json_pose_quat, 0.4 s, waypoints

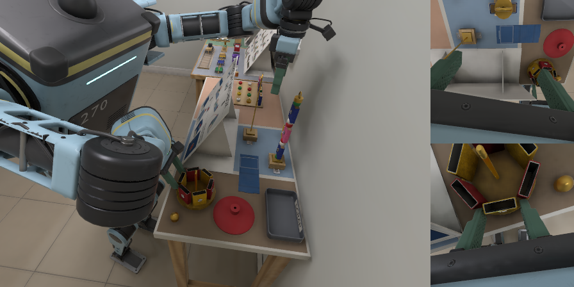R 329 -19 59, 42 6 -90, 14 -99 0, 50. L 541 216 335, 0 0 -100, 0 -100 0, 110. Base. Camera 571 -389 614, -24 69 -68, 93 37 5
{"right": {"position": [0.329, -0.019, 0.059], "rotation": [0.014, -0.973, -0.068, -0.219], "gripper": 0.050}, "left": {"position": [0.541, 0.216, 0.335], "rotation": [0.001, 1.000, 0.000, 0.000], "gripper": 0.110}, "base": [0.000, 0.000, 0.000]}

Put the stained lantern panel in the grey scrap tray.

{"right": {"position": [0.329, -0.019, 0.056], "gripper": 0.041}, "left": {"rotation": [0.000, 1.000, 0.000, 0.000]}}
